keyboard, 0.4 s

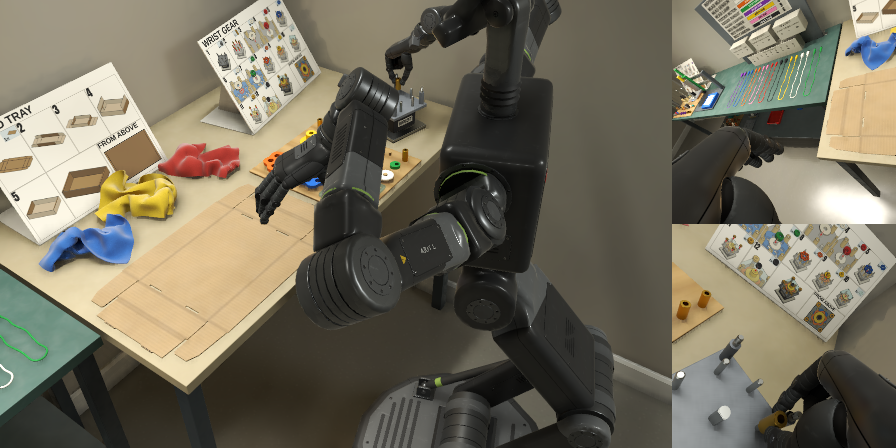R 149 944 1783, 0 100 2, -86 -1 51, 4, tips 16 32 124, 18 57 126, 6 45 63, -10 43 56, -22 41 51. L -77 682 870, 0 100 -1, 100 0 7, 96, tips 15 12 123, 21 -106 124, 4 -106 125, -13 -107 122, -28 -104 102. Base. Camera 1069, -2 64 77, 100 3 0

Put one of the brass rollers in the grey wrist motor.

R> f10 x4 thumb 1 0 0
